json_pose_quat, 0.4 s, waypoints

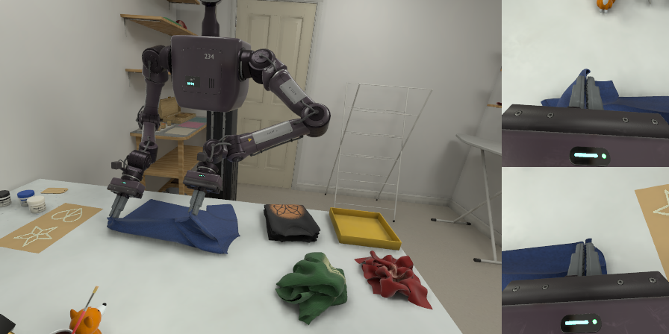R 468 -157 70, 71 0 -71, 0 -100 0, 3. L 467 134 147, 71 0 -71, 0 -100 0, 3. Base. Camera 1092 452 548, -91 -22 -34, -26 96 7
{"right": {"position": [0.468, -0.157, 0.070], "rotation": [0.002, -0.924, -0.002, -0.381], "gripper": 0.003}, "left": {"position": [0.467, 0.134, 0.147], "rotation": [0.002, -0.924, -0.001, -0.383], "gripper": 0.003}, "base": [0.000, 0.000, 0.000]}

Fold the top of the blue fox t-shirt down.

{"right": {"position": [0.473, -0.156, 0.069], "rotation": [0.002, -0.924, -0.001, -0.382], "gripper": 0.000}, "left": {"position": [0.479, 0.134, 0.145], "rotation": [0.002, -0.924, -0.001, -0.382], "gripper": 0.001}}
